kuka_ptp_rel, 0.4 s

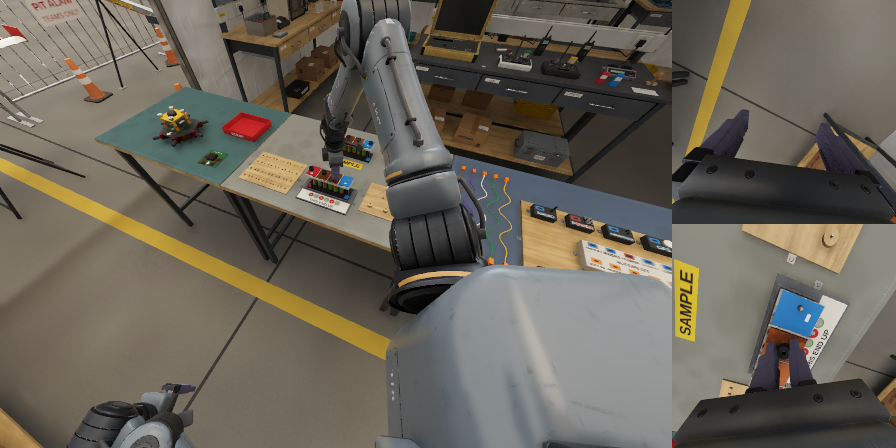R joints 153 51 124 91 -1 33 99, 223 -733 103, -1 0 -100, -20 98 0, 18. L joints 28 -8 -29 79 22 -108 9, 534 30 20, 0 0 -100, 0 100 0, 94. Torso joints 443. Base. Head -85 55. Camera 166 -72 715, 5 -57 -82, -100 -8 0

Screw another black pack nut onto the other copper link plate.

R: PTP_REL {A1 0.83, A2 0.36, A3 0.23, A4 0.01, A5 -1.36, A6 0.00, A7 33.40}
R: GRIP(0.2)
